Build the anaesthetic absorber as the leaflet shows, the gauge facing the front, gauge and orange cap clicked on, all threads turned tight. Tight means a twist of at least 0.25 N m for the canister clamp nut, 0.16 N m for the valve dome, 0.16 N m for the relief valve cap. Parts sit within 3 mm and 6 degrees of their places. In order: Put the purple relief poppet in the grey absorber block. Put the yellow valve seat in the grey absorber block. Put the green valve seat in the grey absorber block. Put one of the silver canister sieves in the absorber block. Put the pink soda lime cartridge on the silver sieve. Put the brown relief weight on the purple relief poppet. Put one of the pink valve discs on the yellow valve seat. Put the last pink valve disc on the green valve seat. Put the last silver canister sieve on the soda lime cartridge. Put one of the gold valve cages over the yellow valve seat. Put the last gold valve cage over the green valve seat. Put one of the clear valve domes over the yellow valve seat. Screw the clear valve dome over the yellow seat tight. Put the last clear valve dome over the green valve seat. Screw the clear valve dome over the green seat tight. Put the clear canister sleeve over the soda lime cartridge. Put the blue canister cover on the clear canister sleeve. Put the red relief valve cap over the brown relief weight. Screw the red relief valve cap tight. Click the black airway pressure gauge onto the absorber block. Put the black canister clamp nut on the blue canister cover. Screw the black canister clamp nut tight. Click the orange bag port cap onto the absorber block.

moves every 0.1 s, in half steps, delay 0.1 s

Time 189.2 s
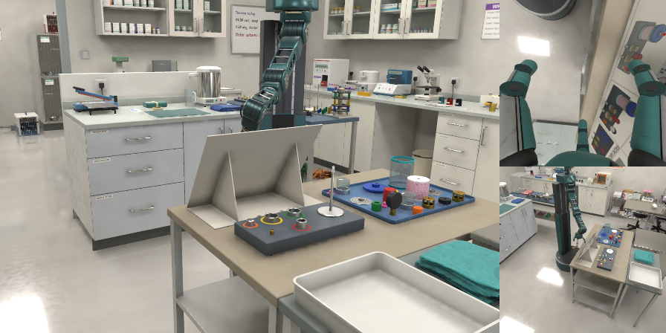C515 R498613635500600500517500402148t500416653i573542653m427542653e522536677

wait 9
R498502502500498500500
R487510509498492500500t500506500i495497500m505497500
R473518518498484500500t500512500i490494500m510494500
R460526534498474502500i490494500m510494500
R451530549498464502500t500509500i491495500m509495500
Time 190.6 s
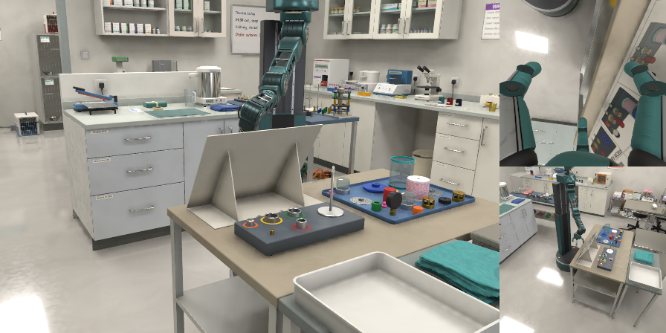C515 R494616638500600499526499403135t500424653i566538653m434538653e521539680

R452530565502454502500t500506500i491495500m509495500
R462520572506448504500t500505500i491495500m509495500
R486506571508442504500t500505500i491495500m509495500
R512490561510438505500t500507500i491495500m509495500
R544472541512436505500t500508500i490495500m510495500
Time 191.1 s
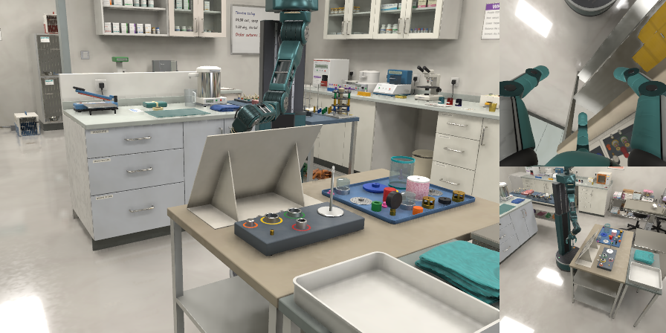C515 R485621655498600502566503425108t500434653i553530653m447530653e524559698

R569462524512434503500t500508500i490494500m510494500
R589454511510434503500t500508500i491495500m509495500
R602452504506434502500t500508500i496498500m504498500
R610452504506438502500t500508500i497498500m503498500
R612452509506440502500t500508500
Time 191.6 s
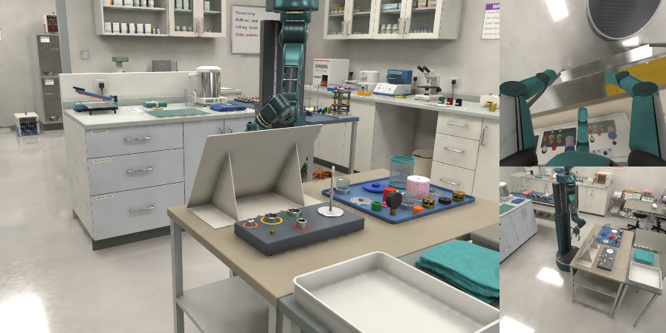C515 R503611660492599507595510471084t500445653i541524653m459524653e539570714

R609452514504440504500t500503500i492495499m508495499
R607454520504440504500t500516497i476486493m524486493
R607456528504438504500t500503499i497498499m503498499
R606458530504436504500t500499500i507504501m493504501
R607462522504434502500t500494501
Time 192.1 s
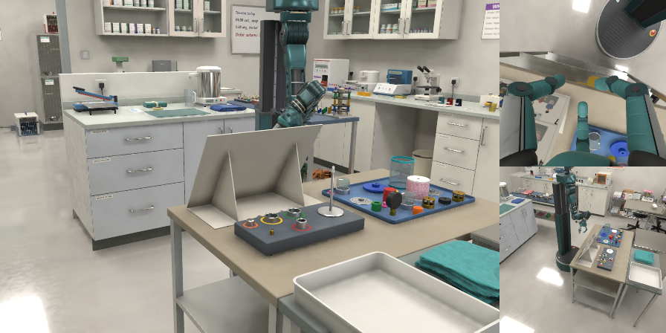C515 R534597666482598503593516532054t500459651i528516650m472516650e549574726

R608468510504434498500
R612476497504434494500
R615484485506438492500
R616488475507442490500
R616490471507446488500
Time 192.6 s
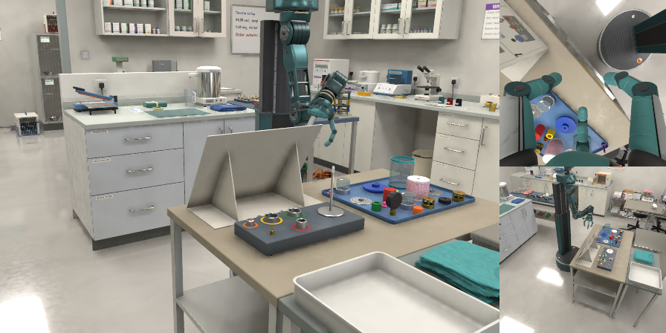C515 R563590666484599497560512579075t500454652i540523653m460523653e555574729

R616490473507452486500
R616490477507456484500
R607488482507460486500
R593488487505466488500
R573490492505474488500
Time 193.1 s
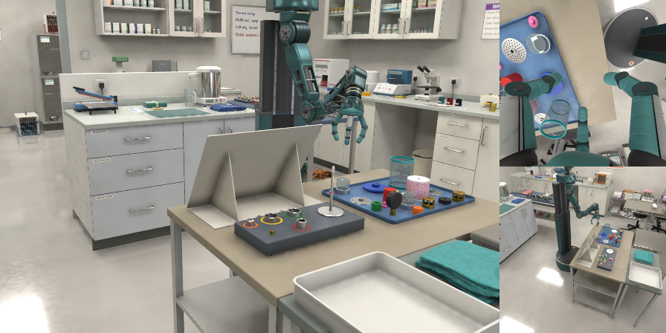C515 R590588661494600498526503597075t500454652i540523653m460523653e566570721

R552492495503482490500
R526496498502490494500
hold
hold
hold
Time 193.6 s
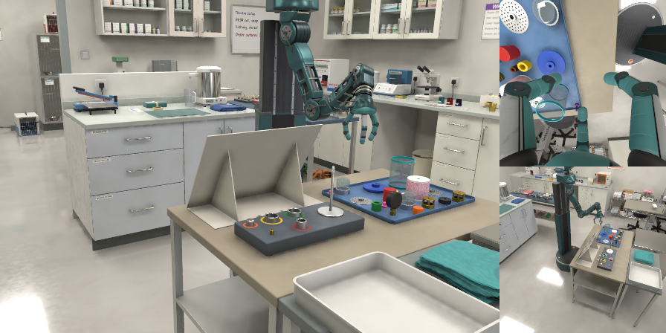C515 R602586660500600500511500599075t500454652i540523653m460523653e570568717

hold
R498514492500506500500
R497530482500510500500
R496548470500516500500
R494564462498520500500
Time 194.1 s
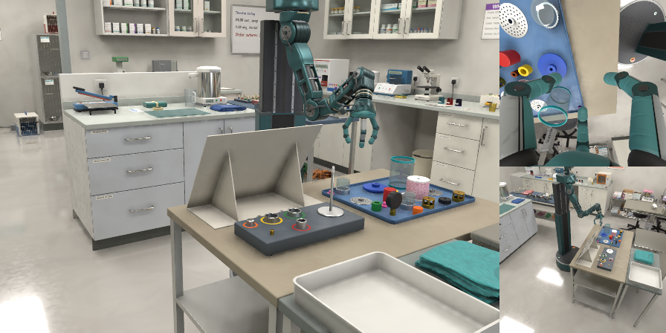C515 R602589658500600500515500599075t500454652i540523653m460523653e570568718

R494582464498520500500
R496594472500516500500
R499588482500510500500
R499574490498506500500
R500558496
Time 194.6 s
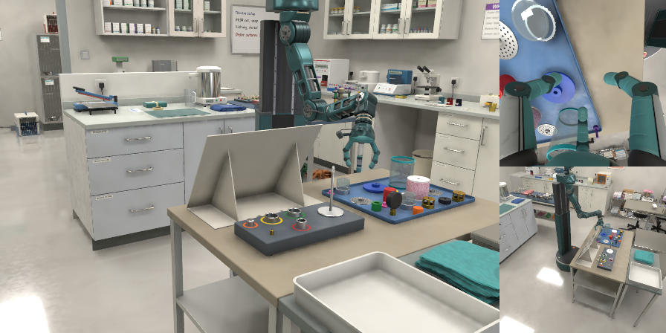C515 R601612650500600501530499595075t500454652i540523653m460523653e568568717

R500542500
R500522502
hold
hold
hold
R500506500
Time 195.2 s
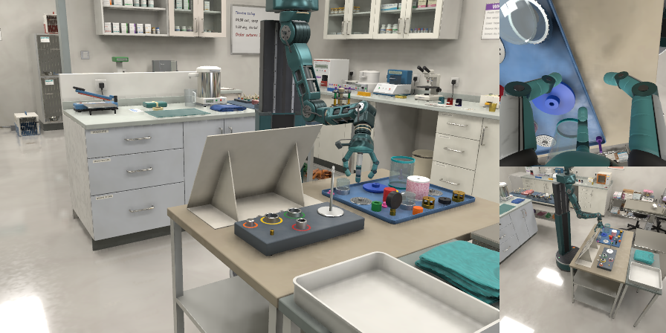C515 R601620650500600500531500595075t500454652i540523653m460523653e567569719

R500516500
R500524498
R500528498
R500522500
R498516502
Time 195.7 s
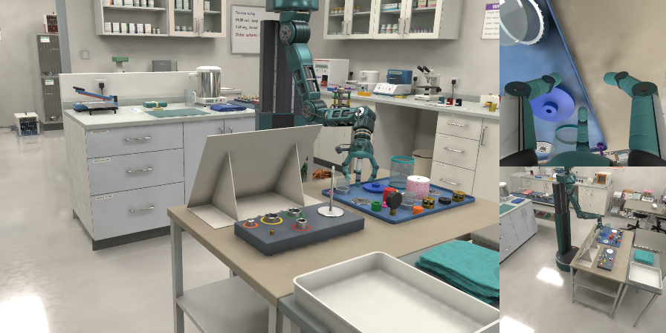C515 R601625650500600500531500595075t500454652i540523653m460523653e567569719

R498508504
R496502508
R493500512
R491500512
R489500515
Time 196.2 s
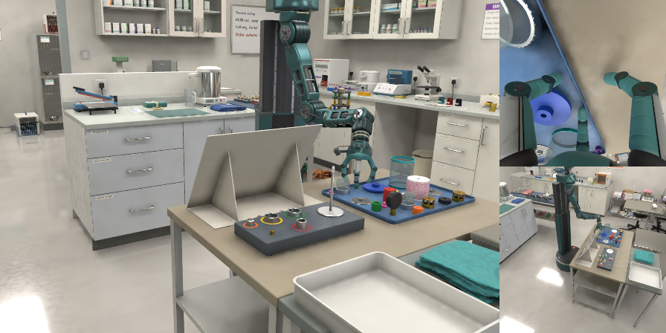C515 R600626651500600500531500595076t500454652i540523653m460523653e565570720

R485500525
R480500535
R476500541m502499499
R471500546
R469502552m503498499
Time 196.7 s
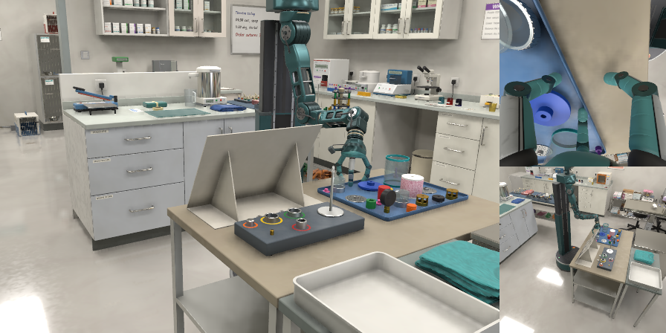C515 R596626657500600499531500595077t500454652i540523653m458524653e561573726

R467502554
R467500554m503498500
R469500550m503498500
R473500547
R478500537m503498500
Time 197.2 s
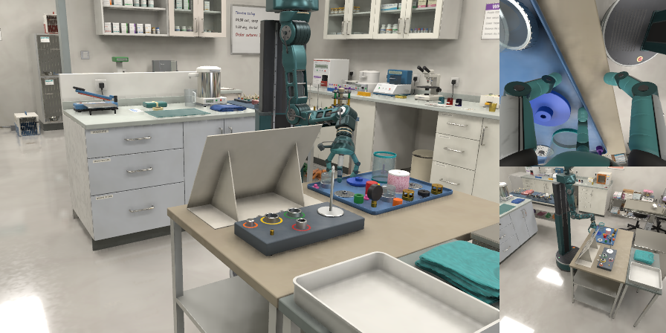C515 R588626671500600499531501595076t500454652i540523653m459523652e552576738

R482500529
R487500519
R491500514
R498500504
R502498496
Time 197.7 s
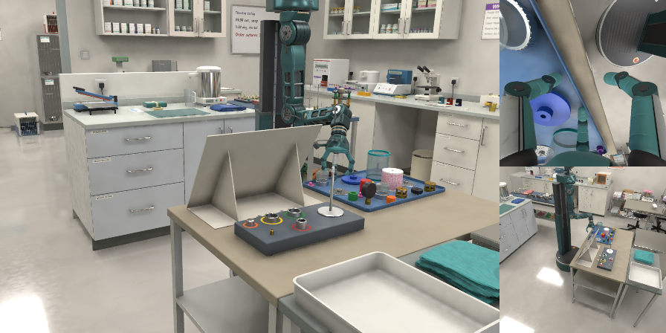C515 R585626676500600500531500595075t500454652i540523653m460523652e548576743

R504498494
hold
Rm499501500
Rm498501500
R500498500
R500488500
R500476502
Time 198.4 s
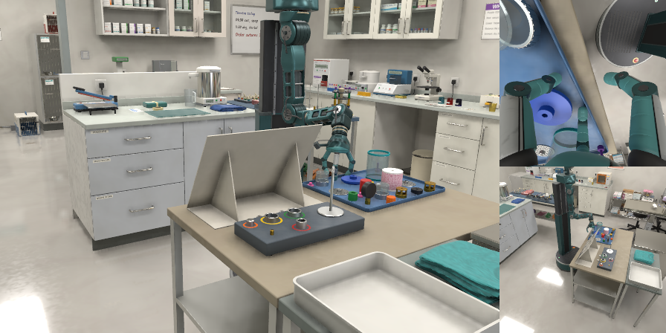C515 R585626675500600500531500595075t500454652i540523653m461523652e549576743

R504462502
R508450502500498500500
R520440507500494500500
R531434514500490500500t500503500i497499500m502499500
R543438523500488500500t500508500i493496500m507496500
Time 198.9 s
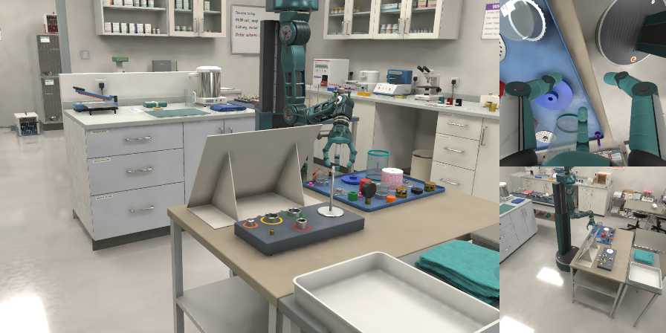C515 R587615676500600500529500596075t500454652i540523653m460523652e550576741

R554444527502484500500t500512500i489494500m510494500
R564452532502482500500t500512500i489494500m510494500
R568460532500480500500t500512500i489494500m510494500
R570468534500480500500t500512500i489494500m510494500
R572472536502478500500t500512500i489494500m510494500
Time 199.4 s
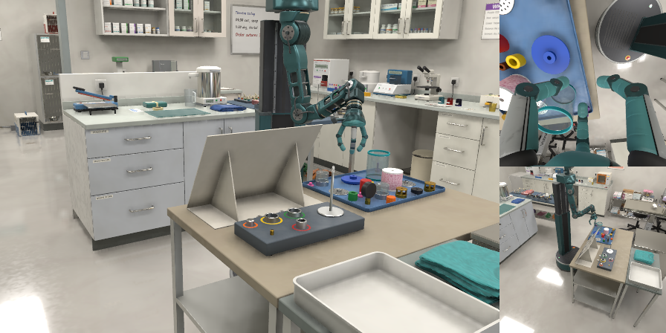C515 R602601684500600499514501599049t500468652i528516653m471517652e558575736

R574478536502478500500t500507500i490495500m510494500
R576482537502478500500t500510496i487492494m513493495
R574492536500478498500t500502500i498499500m501499500
R570502534500480498500t500502500i497498499m503498499
R560518530500484498500t500513494i483490490m517490490
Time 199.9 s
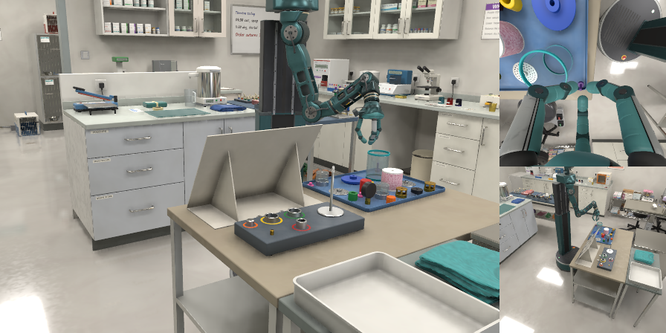C515 R622596694500600500494500600015t500483650i513507650m486508650e570572735

R549530525500486500500t500500501i501501501m499500501
R533546516500490498500t500507497i491495495m508495496
R519556509500494498500t500492504i510506505m491505505
R508556504
R502550502i508505504m493504504
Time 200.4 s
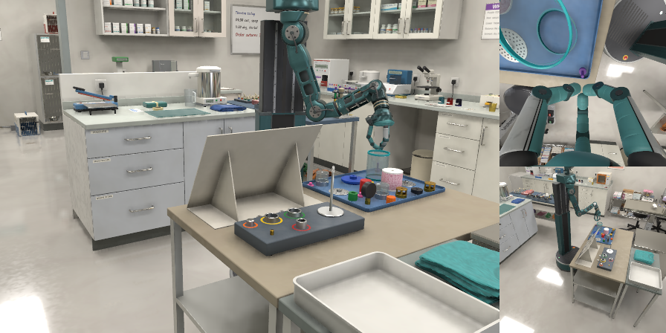C515 R633605699500600500483500599004t500488650i508504648m491505649e572572737

R498540500
R498528500
R500514500
hold
hold
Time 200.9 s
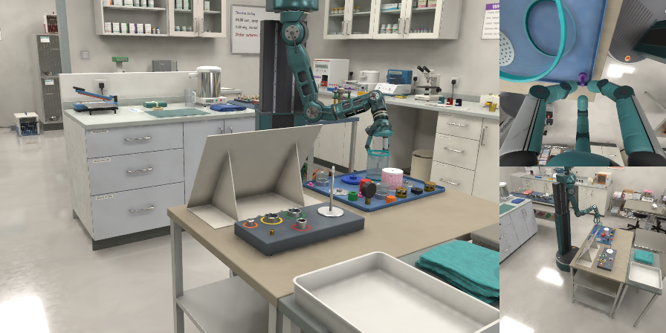C515 R633614699500600500483500599020t500481652i515509652m484509652e570572738

hold
R498506498
R496514498
R498522498
R500526500t500503500i498499500m502499500
R500522500t500505500i496498500m504498500
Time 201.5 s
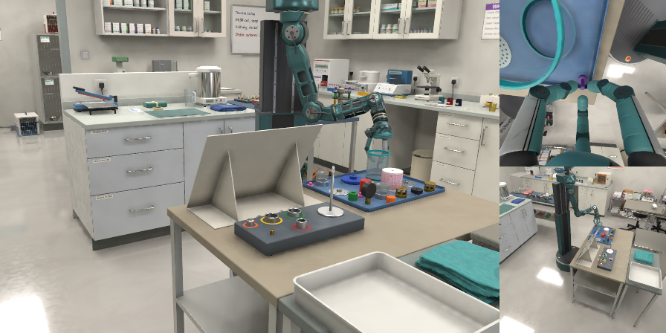C515 R633617699500600500483500599020t500481652i515509652m484509652e569573738

R500514500m504497500
Rt500505500i496498500m505497500
Rt500505500i496498500m505497500
Rt500505500i496498500m505497500
Rt500505500i496498500m505497500
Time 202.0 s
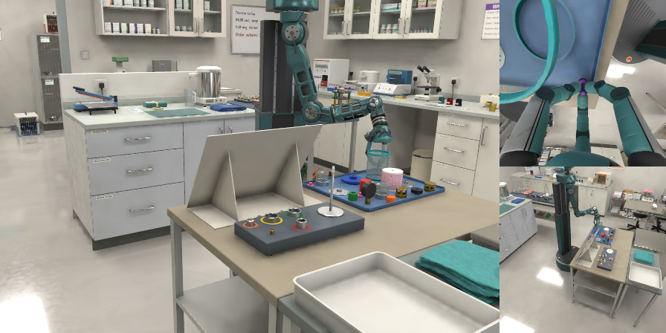C515 R633620699500600500483501599008t500488652i511506652m489506653e569573738

Rt500501499i498499499m503499498
Rt500504497i494497496m507496495
Rt500507495i490494493m510494492
Rt500509495i489494493m511494493
R500498500t500508496i490494494
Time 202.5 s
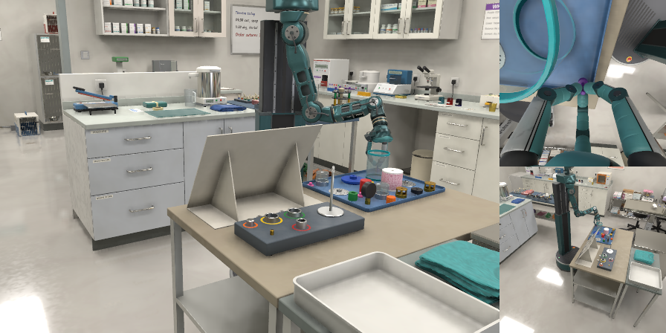C515 R633620699500600500483501599004t500490652i509505652m492505652e568573738

R500488500
R500472500
R500452500502500500500
R498434498
R495416486
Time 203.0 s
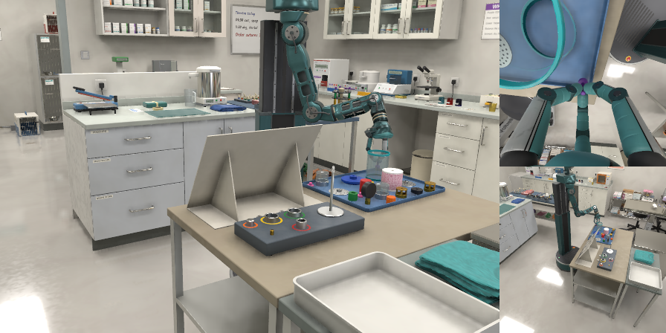C515 R633615699500600500483500599003t500491652i509505652m492505652e569573738

R490404469
R481404449
R476412434
R471424422500502502500
R469432414
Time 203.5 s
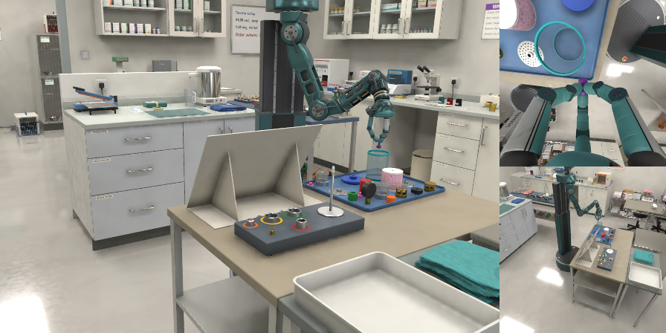C515 R630591689501600500483500599003t500491652i509505652m492505652e577569731

R467440408
R465444406500502500500
R465448406
R465448406498502500500
R466448404
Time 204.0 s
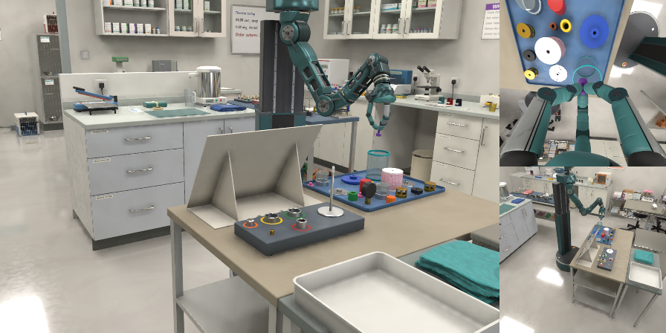C515 R622576668500600501485499599003t500491652i509505652m492505652e582562714

R464448404
R464448404500502500500
R465448406
R465448406498502500500
R465448406498502500500
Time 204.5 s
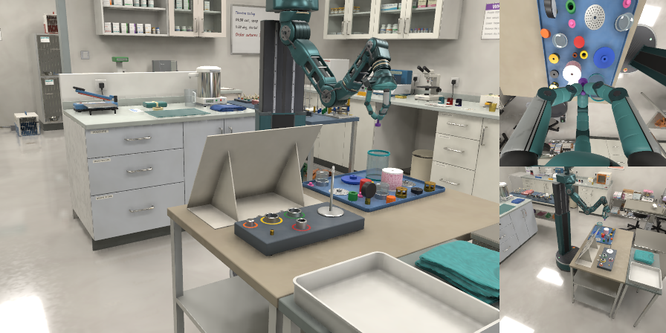C515 R612562642500600501486499599003t500491652i509505652m492505652e582549695

R466446404
R463446406498502500500
R465448406
R467450408498502500500
R469454418
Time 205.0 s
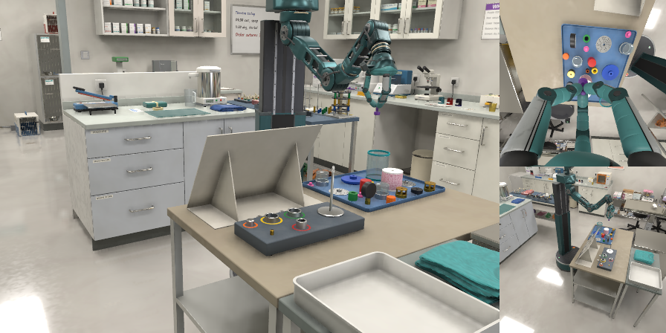C515 R602547614500600500487500599003t500491652i509505652m492505652e578531677

R474462432
R481472449498502500500
R488480463
R495488482
hold
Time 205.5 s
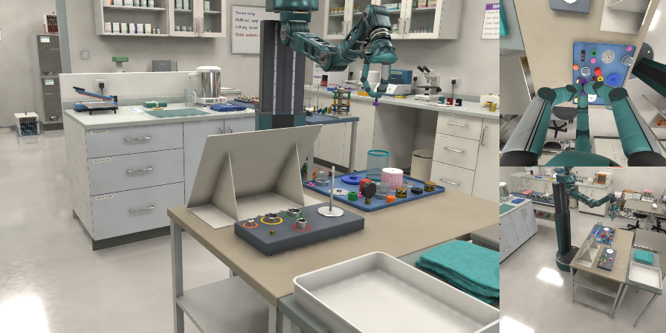C515 R596538598500600500489500599003t500491652i509505652m492505652e574514668

R500500500
hold
hold
B501500497
B502500492
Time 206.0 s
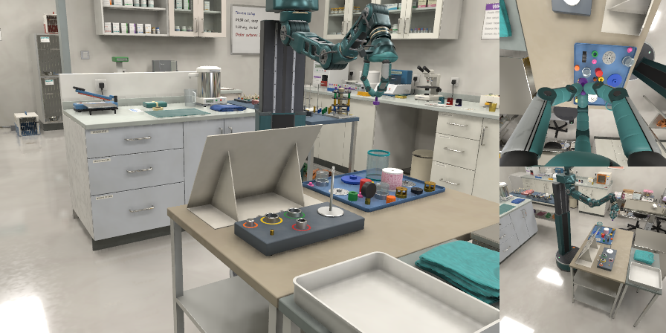C515 R595538597500600500489500599003t500491652i509505652m492505652e574513668

B503500486
B503500480
B505500475
R496500500 B506500470
B507500464
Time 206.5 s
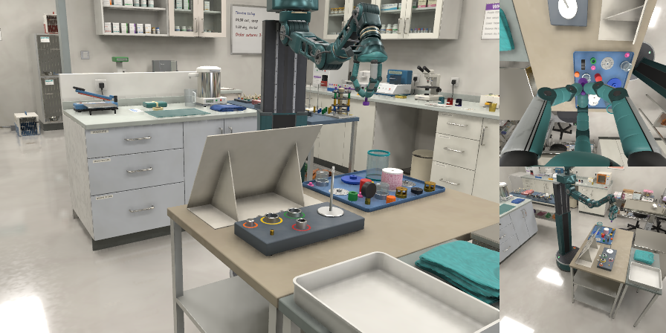C515 R584537592500600500496500600003t500491652i509505652m492505652e569513665

R498500498i490493494m509494495 B508500459
B510500454
B511500449
B511499444
R498500500 B512499440
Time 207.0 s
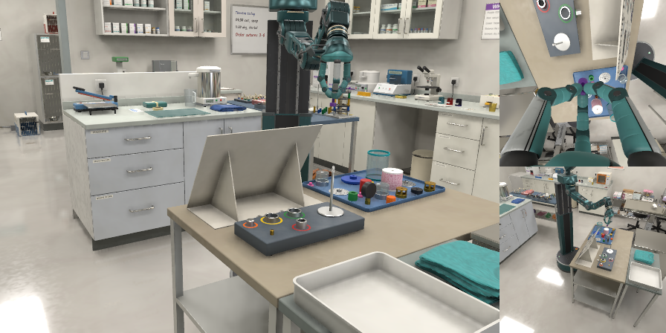C515 R559537583500600500510500599003t500491652i509505652m492505652e553513657

B513499437
R498500500500500498500 B514499434
R498500500 B514499429
B515499426
B516499423
